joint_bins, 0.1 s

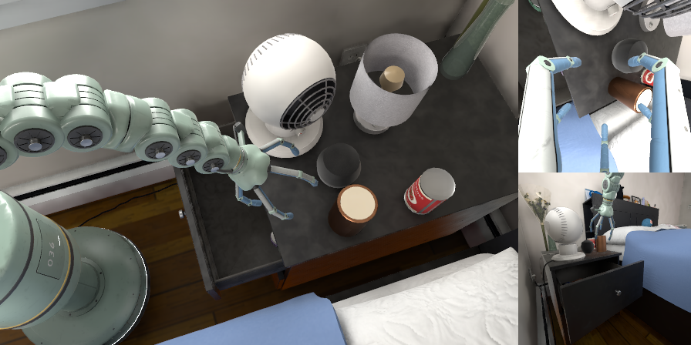R joints 2 17 -7 21 2 4 67, 704 35 439, 54 -4 -84, 46 -83 33, 144, tips 0 -78 191, 75 -24 192, 46 63 191, -46 63 192, -75 -24 192. Torso joints 49. Camera 577 -292 1373, 8 36 -93, 98 -20 0

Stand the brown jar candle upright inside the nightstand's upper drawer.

130 131 131 122 125 132 121 202 128 128 128 128 128 128 128 128 128 128 128 128 128 128 128 128
